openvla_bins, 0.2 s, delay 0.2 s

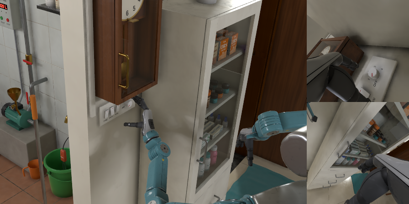R 343 193 1407, -5 88 47, -15 -47 87, 96, tips 15 -12 123, 21 106 124, 4 106 125. L -94 39 1552, -80 -31 51, -30 95 10, 96, tips 15 11 123, 23 -102 126, 6 -106 126. Camera 2044, 5 -88 -47

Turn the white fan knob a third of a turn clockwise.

128 128 128 128 128 128 255 128 128 128 128 128 128 128 128 128 132 123 136 128 128 128 185 128 123 128 128 132 128 128 134 128
